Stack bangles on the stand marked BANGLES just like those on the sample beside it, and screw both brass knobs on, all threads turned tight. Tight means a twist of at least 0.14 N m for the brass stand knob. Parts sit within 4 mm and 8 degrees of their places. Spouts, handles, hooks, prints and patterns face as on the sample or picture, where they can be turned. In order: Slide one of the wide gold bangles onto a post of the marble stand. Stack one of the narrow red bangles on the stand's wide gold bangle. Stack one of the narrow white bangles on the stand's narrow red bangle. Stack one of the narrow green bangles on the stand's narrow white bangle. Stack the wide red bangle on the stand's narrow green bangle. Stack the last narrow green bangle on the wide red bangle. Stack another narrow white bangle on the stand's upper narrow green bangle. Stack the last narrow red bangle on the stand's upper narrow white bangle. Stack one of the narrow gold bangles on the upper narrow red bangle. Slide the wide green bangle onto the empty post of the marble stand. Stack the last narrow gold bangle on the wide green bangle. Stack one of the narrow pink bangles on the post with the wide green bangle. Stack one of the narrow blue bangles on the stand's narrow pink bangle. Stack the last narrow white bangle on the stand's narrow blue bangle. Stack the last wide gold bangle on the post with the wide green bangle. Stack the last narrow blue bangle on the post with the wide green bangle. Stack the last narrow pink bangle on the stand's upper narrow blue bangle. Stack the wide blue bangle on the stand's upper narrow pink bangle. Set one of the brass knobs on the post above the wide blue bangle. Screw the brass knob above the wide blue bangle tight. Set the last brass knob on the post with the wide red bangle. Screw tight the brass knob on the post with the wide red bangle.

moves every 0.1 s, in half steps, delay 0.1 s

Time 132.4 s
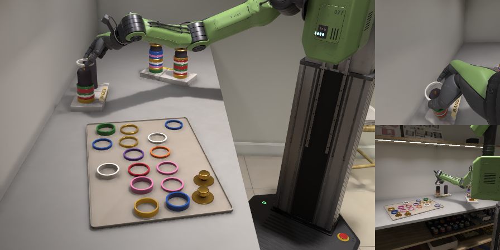C528 R423621587435574481472500596036t516512625i515582626m506544571r490540563e515605618

R498526501500498502500
R500524500500498502500
R500524500500498500500
R500528500500496500500
R500538500500494500500
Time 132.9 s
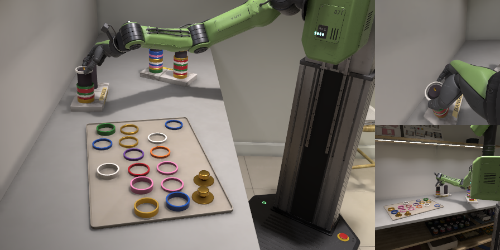C528 R421628588435574480470500595036t516512625i515582626m506544571r490540563e516607619

R502546500500492500500
R500542500500492500500
R500534502500494500500
R500518500
hold
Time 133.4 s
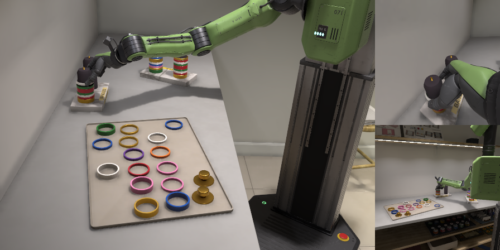C528 R421639588437574476464500593036t516512625i515582626m506544571r490540563e519611621

hold
hold
hold
Rt501501500i500499500
Rt500499500i500499500
Rt500498500i500502500
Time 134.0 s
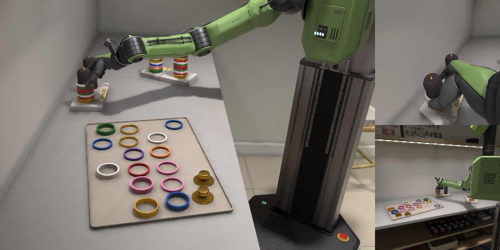C528 R421640588437574476464500593036t516512625i515582626m506544571r490540563e519611621

Rt500497500i500503500
Rt500496500i500505500
Rm500500501r500500501
Rt499497500m500500502r500500502
Rm500500503r500500503
Ri500501500
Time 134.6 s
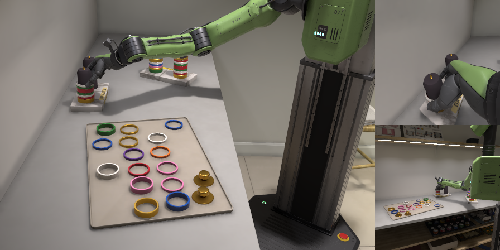C528 R421640588437574476464500593044t515506625i515587626m506544573r490540565e519611621

hold
hold
R512490503500506500500i500499500
R523480507500512500500m500500499r500500499
R533470510500518500500m500500501r500500501
R541464510500520498500i500499500m500500499r500500499
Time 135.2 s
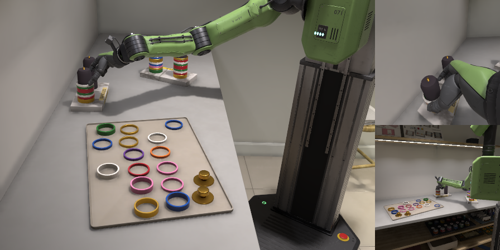C528 R424637589435573480470500595045t515506625i515587626m506544573r490540565e519610622

R548464497508512494500
R552468479511498488500m500500498r500500498
R555482449509484486500t500499500m500500501r500500501
R553496422506472485500t501500500i500499500m500499500r500500501
R548506411501466488500m500500499r500500499
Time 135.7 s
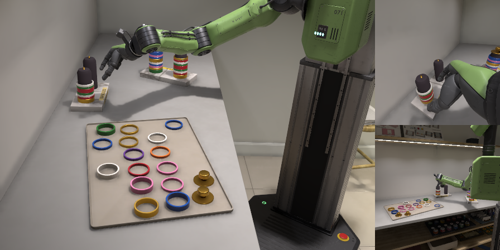C528 R438630582442580484469496595045t515505625i515587626m506544573r490540565e519611622

R542510409498466489500i500499500m500500498
R538512408496464491500t500501500i500501500m500500502r500500501
R536512408496464493500i500499500m500500502r500500501
R536512408495464495500m500501500r500501500
R536514406493464496500m500500498r500500498
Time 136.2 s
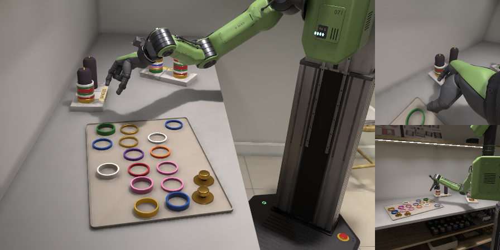C528 R449632560456584467442501582044t516506625i515586626m506543574r490540565e523619612

R539514404493464496500i500502500m500500501r500500501
R539514404492464498500
R539514404492464498500
R541516403492464500500
R543516403491464502500
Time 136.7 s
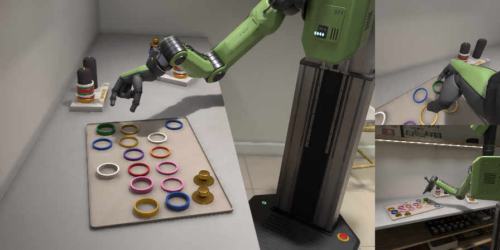C528 R461636531474582448416508554044t515506625i515587626m506544574r490541566e530627600

R543518403491466502500
R543520405491466504500
R544522408490466508500
R541528419491468510500
R536534433493472511500
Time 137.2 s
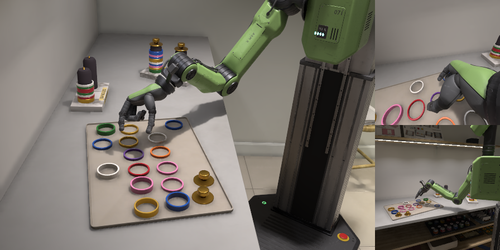C528 R473642505490576436403507523044t515506625i515587626m506544574r490541566e540634587

R525534456495478511500
R515528479496486509500
R508516492
R502504499500498502500
R500500500
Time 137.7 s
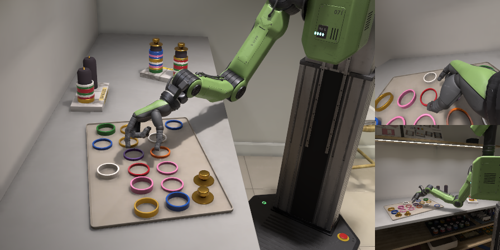C528 R478648496494574432400500509044t515506625i515587626m506544574r490541566e547638584

hold
hold
R496506483500498500500
R491514467500496500500
R489526460500494500500
R490534465500494500500
